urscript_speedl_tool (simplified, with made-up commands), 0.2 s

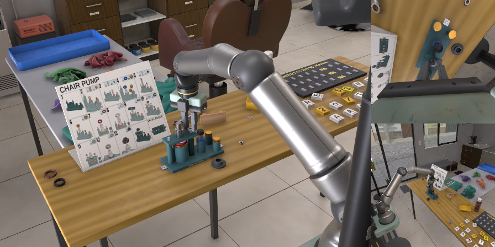R -30 737 1234, 0 100 -1, 87 -1 -49, 20. Base. Camera 861, -3 51 86, 100 6 0

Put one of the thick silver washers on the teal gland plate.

speedl(in_tool([-0.002, 0.000, 0.039, 0.05, 0.02, 0.00]), a=5)
rq_move(254)
set_base([0.000, 0.000, 0.00])
